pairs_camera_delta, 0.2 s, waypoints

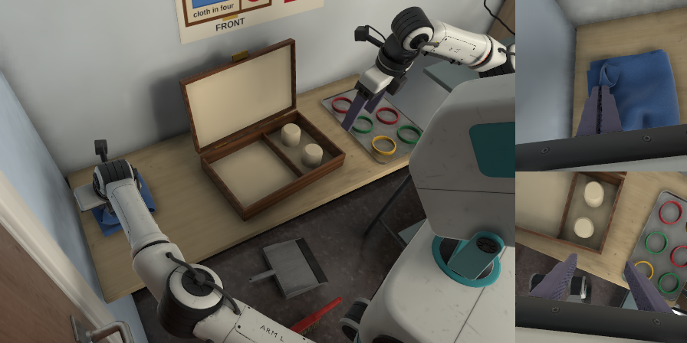R 245 -135 946, -17 51 85, 72 -52 46, 82. L -385 78 968, -43 26 86, 80 -33 50, 4. Base. Camera 1652, 2 -64 -77

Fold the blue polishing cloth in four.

R: position x=+0 y=+0 z=+0 | L: position x=-1 y=+0 z=+1 rotation rx=-0.1 ry=-0.1 rz=+0.1 grip=+25 | base forward=+0 left=+0 turn_left=+0.0
